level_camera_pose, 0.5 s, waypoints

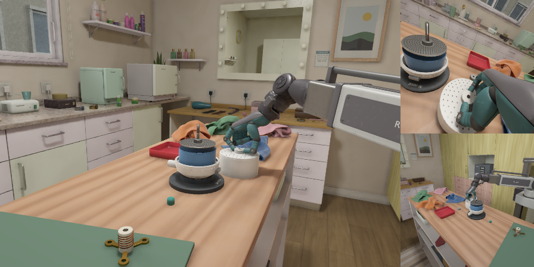R 123 229 772, -12 97 -22, -81 3 59, 7, tips 18 28 104, 18 67 104, 7 33 70, -8 28 65, -17 31 56. Base. Camera 284, 1 22 98, 100 -3 0
R531557443488597478419503559007t500500500i500500500m500500500r500500500l500500500 B500500500

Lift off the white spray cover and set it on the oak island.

R531556443488597478419503559011t500496500i500503500r500499500l500500501
